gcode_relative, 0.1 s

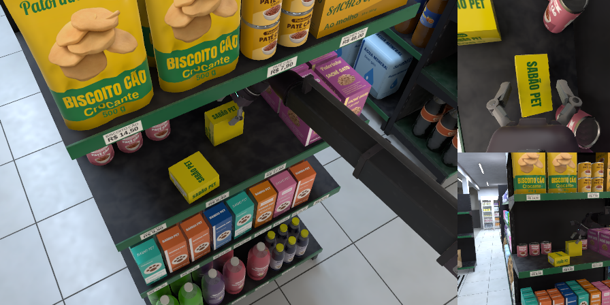R 579 822 1145, -19 55 -81, 72 64 26, 70. Camera -189 616 2064, 56 14 -81, 26 -97 1

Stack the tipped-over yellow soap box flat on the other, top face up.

G91 G1 X-0.5 Y2.3 Z-1.5 A-2.1 B1.7 C0.9 S69.8
